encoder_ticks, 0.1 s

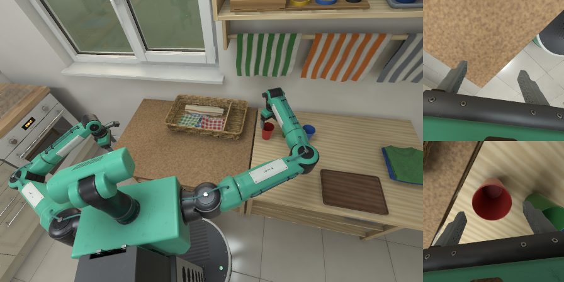R joints 92 80 -91 80 90 -91 -20, 535 -661 137, 0 0 -100, 35 -94 0, 93. L joints 83 51 -73 111 90 -102 -22, 542 247 184, 1 0 -100, -99 -16 -1, 84. Torso joints 539. Base. Camera -180 -302 1038, 59 0 -80, -16 -98 -11
3092,2954,1014,2956,3070,1015,1817,93,2995,2629,1219,3311,3071,887,1800,84,539,0,0,2048

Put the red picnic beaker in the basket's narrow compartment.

3076,2955,1010,2958,3071,1034,1818,89,2995,2628,1219,3311,3071,887,1800,84,539,0,0,2048
